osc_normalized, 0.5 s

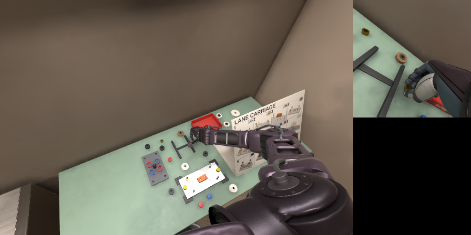R 471 -311 21, 0 0 -100, 99 -16 0, 8, tips 12 27 105, 20 49 106, 5 48 106, -8 34 51, -18 34 46. Base. Camera 119 -36 757, 56 -27 -78, -44 -90 0

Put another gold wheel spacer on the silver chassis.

[-0.285, 0.011, 0.487, -0.002, -0.006, -0.101, 1.00, 0.000, 0.000, 0.000, 0.000, 0.000, 0.000, 0.000, 0.000, 0.000, 0.000, 0.000, 0.000, 0.000, 0.000, 0.000, 0.000, 0.000, 0.000]
